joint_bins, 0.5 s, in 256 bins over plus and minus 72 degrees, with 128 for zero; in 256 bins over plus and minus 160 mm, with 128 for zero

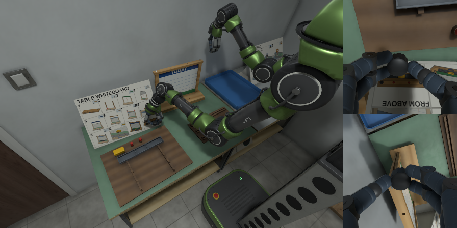R joints -17 44 89 -21 -95 -156, 699 -78 376, 3 -1 -100, -96 27 -3, 18, tips 0 -19 145, 12 16 147, -12 17 146. L joints 13 18 82 -37 -84 -114, 575 407 94, 0 0 -100, 15 99 0, 19, tips 0 18 145, 12 -18 146, -12 -19 146. Torso joints 679. Base. Camera -37 666 874, 58 -36 -73, -52 -86 1

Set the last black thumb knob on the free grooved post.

126 134 107 142 145 115 6 128 128 128 128 128 128 128 128 128 120 151 117 124 110 131 9 128 128 128 128 128 128 128 128 128 128 128 128 128
